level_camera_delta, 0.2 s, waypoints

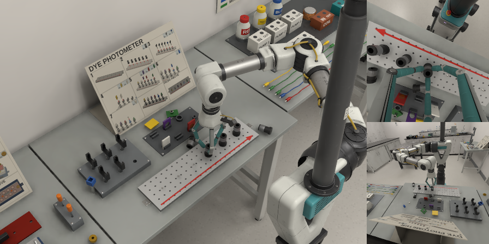R 88 1350 1081, 0 100 0, -81 0 -59, 25, tips 0 -19 199, 16 9 199, -17 10 199. Base. Camera 1406, 0 75 67, 100 0 0

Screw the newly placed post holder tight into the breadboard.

R500500500500435500508t500496500i504503500m497502500 B500500500
